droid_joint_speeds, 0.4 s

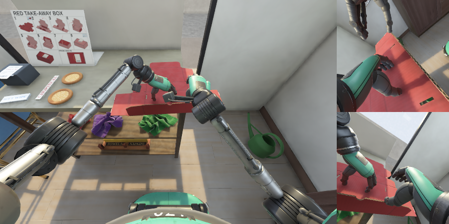R joints 19 20 -34 127 -18 -74 53, 518 -81 930, 49 11 -86, 87 -17 47, 67, tips 15 10 125, 21 92 125, 4 92 125, -12 93 122, -28 94 108. L joints 56 16 -41 69 70 -78 -60, 567 25 837, 8 -1 -100, -1 100 -1, 71, tips 14 -2 124, 21 -88 125, 4 -89 125, -12 -90 122, -27 -90 109. Torso joints 242. Base. Head 0 45. Camera 132 0 1288, 62 0 -79, 0 -100 0

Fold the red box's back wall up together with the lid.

[0.41, 0.10, 0.79, -0.57, 1.69, -0.09, -0.45, 0.21, 0.000, -0.021, -0.003, 0.000, 0.000, 0.000, 0.000, 0.000, 0.000, 0.000, 0.000, 0.000, 0.000, 0.000, 0.000, -0.26, 0.20, -0.02, 0.54, -0.24, 0.33, 0.02, 0.29, 0.000, 0.000, 0.000, 0.000, 0.000, 0.000, 0.000, 0.000, 0.000, 0.000, 0.000, 0.000, 0.000, 0.000, 0.000, 0.001, 0.000, 0.000, 0.000, 0.00, 0.00]
